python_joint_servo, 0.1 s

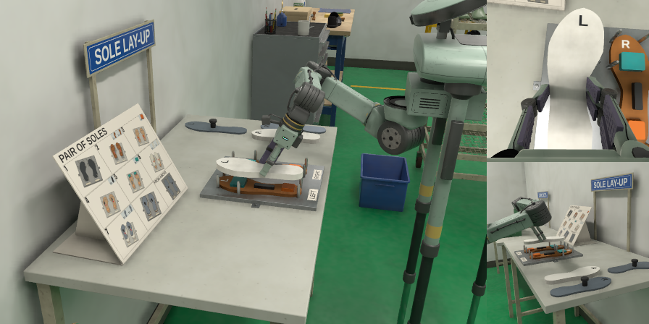R joints 35 107 -70 131 88 -95 -88, 612 199 97, 46 4 -89, 9 -100 0, 60. Torso joints 597. Base. Camera 353 1550 712, 22 -89 -40, -97 -24 1
arm.servo_j([0.613, 1.864, -1.229, 2.279, 1.534, -1.656, -1.535])
arm.gripper.move(0.060)
torso.move(0.597)
base.move(0.000, 0.000, 0.000)

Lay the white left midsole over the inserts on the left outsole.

arm.servo_j([0.609, 1.847, -1.265, 2.296, 1.498, -1.642, -1.519])
arm.gripper.move(0.050)
